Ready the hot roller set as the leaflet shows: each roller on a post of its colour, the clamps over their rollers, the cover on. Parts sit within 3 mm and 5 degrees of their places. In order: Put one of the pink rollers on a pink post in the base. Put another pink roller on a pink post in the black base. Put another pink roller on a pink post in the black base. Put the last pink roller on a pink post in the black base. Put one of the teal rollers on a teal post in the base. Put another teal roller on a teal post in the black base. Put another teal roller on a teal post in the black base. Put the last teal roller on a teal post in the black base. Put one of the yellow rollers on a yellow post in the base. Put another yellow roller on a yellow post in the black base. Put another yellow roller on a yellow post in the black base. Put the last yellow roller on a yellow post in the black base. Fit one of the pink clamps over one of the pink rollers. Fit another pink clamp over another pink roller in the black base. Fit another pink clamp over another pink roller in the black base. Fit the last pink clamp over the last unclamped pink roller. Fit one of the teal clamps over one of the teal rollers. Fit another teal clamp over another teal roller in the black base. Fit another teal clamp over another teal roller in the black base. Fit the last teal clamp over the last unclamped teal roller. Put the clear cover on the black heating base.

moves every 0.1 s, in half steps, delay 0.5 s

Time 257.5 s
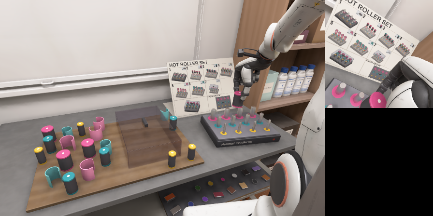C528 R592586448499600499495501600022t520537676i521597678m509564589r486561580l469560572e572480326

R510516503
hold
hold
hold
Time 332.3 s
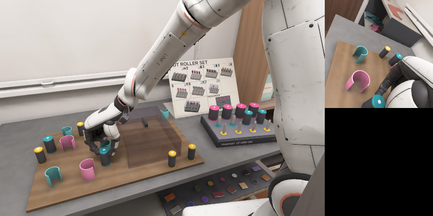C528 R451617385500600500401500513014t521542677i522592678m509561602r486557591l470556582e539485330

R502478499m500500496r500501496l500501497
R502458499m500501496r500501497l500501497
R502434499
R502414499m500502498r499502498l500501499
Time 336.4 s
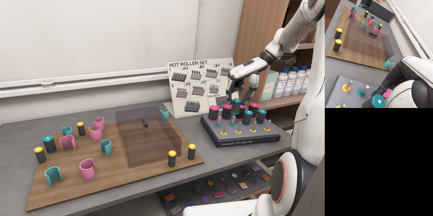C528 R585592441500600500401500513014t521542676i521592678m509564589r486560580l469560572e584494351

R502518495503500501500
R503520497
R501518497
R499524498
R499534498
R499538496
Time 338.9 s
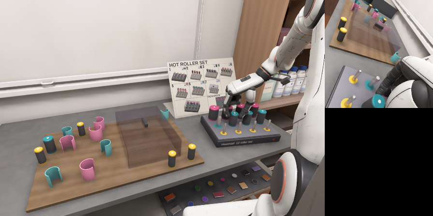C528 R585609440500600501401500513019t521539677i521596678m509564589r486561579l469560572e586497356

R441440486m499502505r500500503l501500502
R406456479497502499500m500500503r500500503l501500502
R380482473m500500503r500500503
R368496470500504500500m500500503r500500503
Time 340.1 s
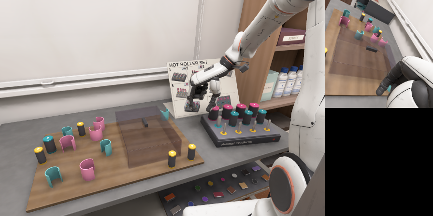C528 R541596431501600499402502518024t521535676i522599678m509562605r486557593l469555585e569485340

R371496471503506503500
R368496470503506503500
R371498471501506504500
R369498471502506506500
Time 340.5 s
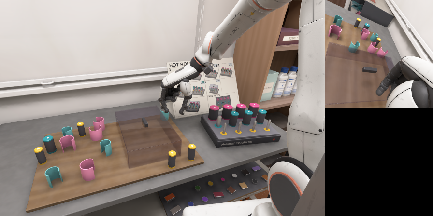C528 R511596425502600499403502523024t521535676i522599678m509562605r486557594l470555585e561483335

R369498471502506506500
R366496470501506504500
R371498471501506504500
R371498471503506503500
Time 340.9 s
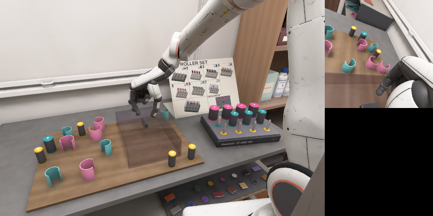C528 R482596419502600499404502527024t521535676i522599678m509562605r486557594l470555585e553483333

R368498470503506503500
R369498471501506504500
R369498471501506504500
R369498471
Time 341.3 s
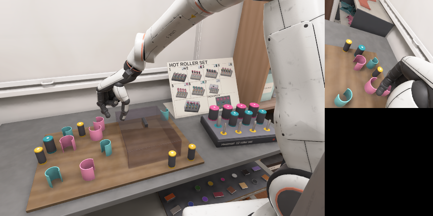C528 R453596413502600499405502531024t521535676i522599678m509562605r486557594l470555585e543486334

R373502472502504506500
R392512475
R415522479501502504500
R451528489
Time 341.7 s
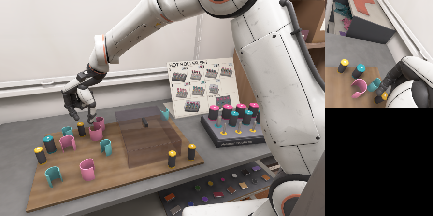C528 R425596407502600499407502536024t521535676i522599678m509562605r486557594l470555585e529492337

R479528495
R496516501
hold
R503500501
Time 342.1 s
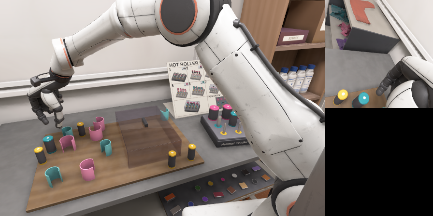C528 R399598402502600499407502538024t521535676i522599678m509562605r486557594l470555585e514502339

hold
hold
hold
R504496499
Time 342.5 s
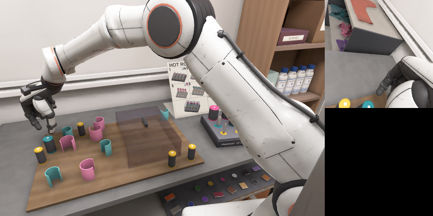C528 R394603401501600499408501538024t521535676i522599678m509562605r486557594l470555585e509508340

R506496498
hold
hold
R502498499
hold
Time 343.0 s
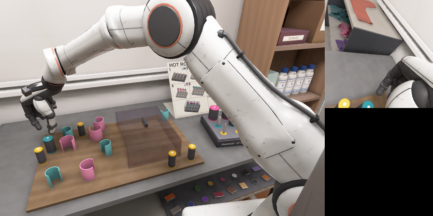C528 R394603401500600499408500538024t521535676i522599678m509562605r486557594l470555585e509508340

R500508500
R498526501
R496542500
R497548499
R502544499
R504532499
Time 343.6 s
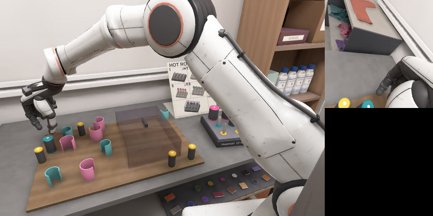C528 R394603401500600499408500538024t521535676i522599678m509562605r486557594l470555585e509507340

R504518499
hold
R502498499
Rt500502500i500498500
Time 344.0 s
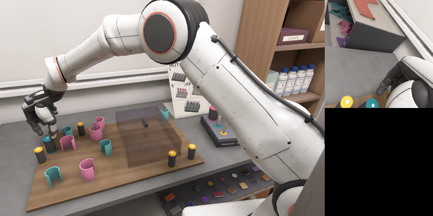C528 R393611401501600499408501538024t521535676i522599678m509562605r486557594l470555585e506511341

Rt500504500i500495500
Rt500504500
Rt500504500i500495500
Rt500504500i500495500
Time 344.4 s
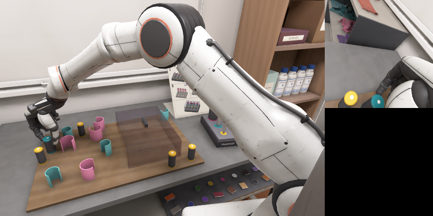C528 R393617402500600499408501538024t521535676i522599678m509562605r486557594l470555585e506513342

Rt500504500i500495500
Rt500500499i500499500
Rt500505498i500494498m500500499r500500499l500500499
R503498497t501511497i501488496m500500495r500500496l501500496
Rt501515497i502486496
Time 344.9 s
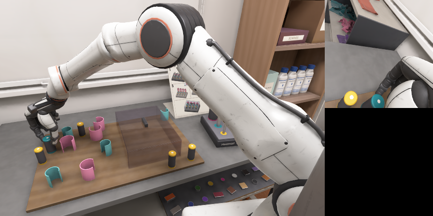C528 R393617402500600499408500538017t521540677i522594678m509562605r486557594l470555585e506513342

Rm500500495r500500496l501501496
Rm500500496r500500496l501501496
Rm500500496r500500496
Rm500500496r500501496l500501497
Rm500500496r500501496l500501497
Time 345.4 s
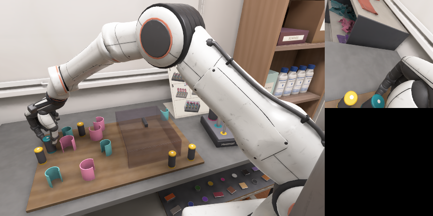C528 R393617401500600499408501538015t521540676i522591678m509562603r486557592l470555583e506512342

R502494499m500500496r499501496l500501497
R502478499m500500496r499501496l500501497
R502456499
R502428499m500501497r500502498l500501498
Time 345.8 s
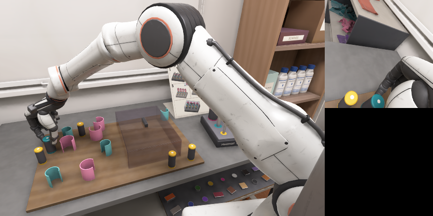C528 R393617401500600499408500538014t522541676i522591678m509562597r486557586l471556578e506512342

R506408498
R523390504
R551394510m500501500r499502499
R589424519
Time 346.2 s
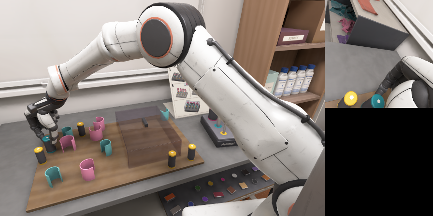C528 R393615401500600499408501538014t522541676i522591678m509562592r486558582l470558574e506512342

R616464524499498498500
R630488527
R635496527499498498500
R635500527
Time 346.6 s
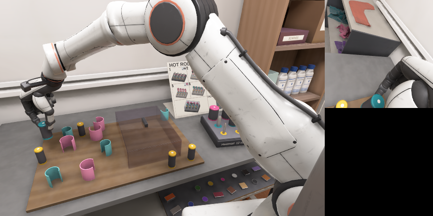C528 R395597402500600500408500538014t522541676i522591678m509563589r486560580l469559572e511505339

R635500527499496496500
R635500527
R635500527497498497500
R635500527
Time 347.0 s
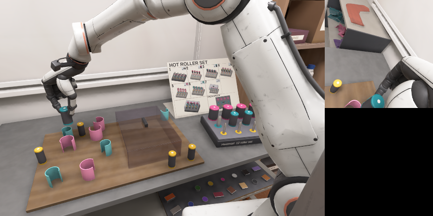C528 R418586407499600500407499538015t522541676i522591678m509564589r485561579l469559572e527492335

R635500527499498496500
R635500527499496496500
R635500527
R636500529
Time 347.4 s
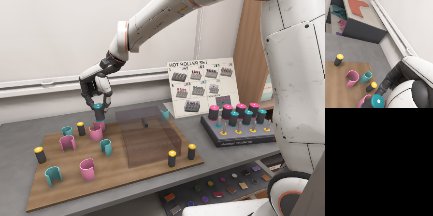C528 R447586413499600501407499536015t522541676i522591678m509564589r485561579l469559572e542485331

R636502529499498496500
R633500528
R635500527499498496500
R635502527499496496500
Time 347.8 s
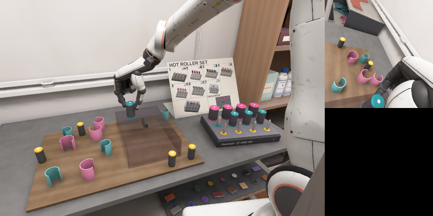C528 R475586419499600501406499535015t522541676i522591678m509564589r485561579l469559572e552482328

R635502527
R633502528497498497500
R635502527
R632502526499498498500
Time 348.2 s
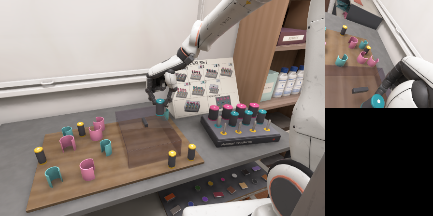C528 R504586425499600501406499533015t521541676i522591678m509564589r485561579l469559572e560480327

R630504527499498498500
R614510522
R591518518
R555524509
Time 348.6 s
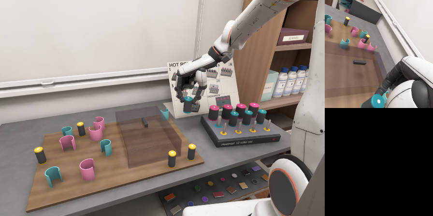C528 R533586431499600501405499532015t521541676i522591678m509564589r485561579l469559572e566481331

R527528504
R509518501
hold
hold
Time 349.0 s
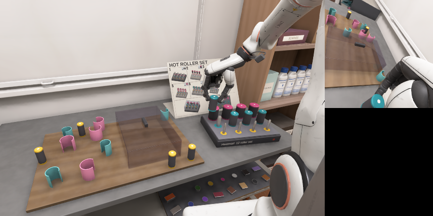C528 R560587437498600500405498531015t521541676i522591678m509564589r485561579l469559572e573485338

hold
hold
hold
R499498496
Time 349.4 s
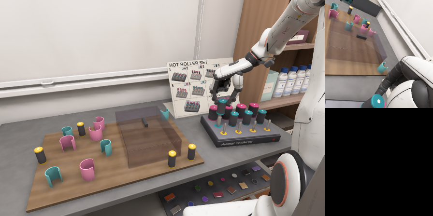C528 R568592438499600500405499531015t521541676i522591678m509564589r485561579l469559572e576487343

hold
hold
hold
R501510497
R501520497
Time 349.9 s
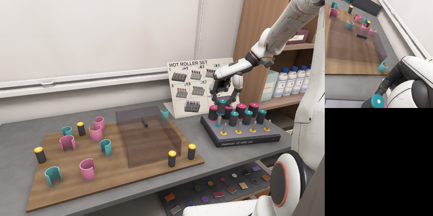C528 R568592438500600500405500531015t521541676i522591678m509564589r485561579l469559572e576487343

R501522497
R501518497
R501524497
R499534496
R499540496t502514496
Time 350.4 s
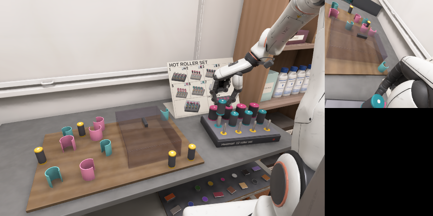C528 R568593438500600500405500531015t521541676i522591678m509564589r485561579l469559572e576487343

R501540497
R501534497
R499524498
R501510497
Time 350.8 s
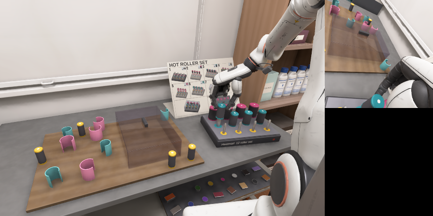C528 R568598438500600500405500531015t521541676i522591678m509564589r485561579l469559572e577488345

R501502497
hold
hold
Rt501507498i501494498
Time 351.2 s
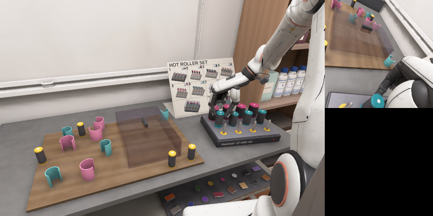C528 R568607438500600499405500531014t522542676i522591678m509564589r485561579l469559572e578490348

Rt500501500i500500501
Rt500499500i500501500
Rt500498500i500501500
Rt500498500i500501499
Rt500498500i500502500
hold
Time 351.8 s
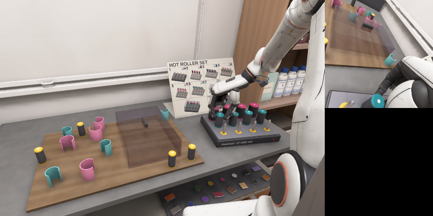C528 R568609438500600500405500531015t522542676i522592678m509564589r485561579l469559572e578491349

Rm500499504r500499502l500499502
R499488498t500499500i500501500m500498509r501495505l501496504
R499472498t500499500m500498510r500499507l501497507
R490452487500496500500t500501500i500498500m499500511r500498512l501498510
R477436468500492500500t500506499i500493498m499500505r500500507l501500506
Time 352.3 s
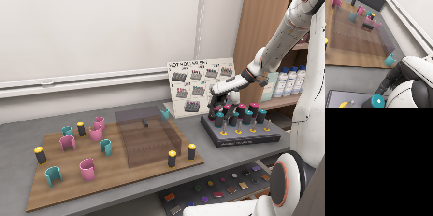C528 R568609438500600500405500531019t522538676i522595678m509564589r485561579l469559572e578491349

R455444445500482500500t500501500i500499500m500501505r500499506l501500505
R433468416500466500500t500505499i500495499m500500501r500501500l501501500
R418490399497454499500t500498501i499502501m500500502r500500502l500500501
R414496394497448499500t500502500i500498500m499500500r500499500
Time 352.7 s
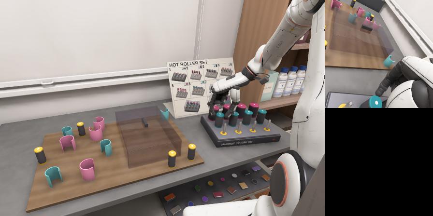C528 R568605438500600500405500530020t522538676i522596678m509561599r486558586l469555578e578490348

R416500395498448501500t499497501i499503501m500500501r500499501
R416502395496450501500
R428508408494458502500
R440518422496466501500t500499500
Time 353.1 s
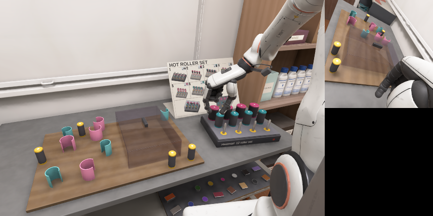C528 R557596424500600501401500512013t522542676i522591677m509562604r486558593l470556584e573484337

R457528444496478501500
R478530470
R494524490497498503500
hold
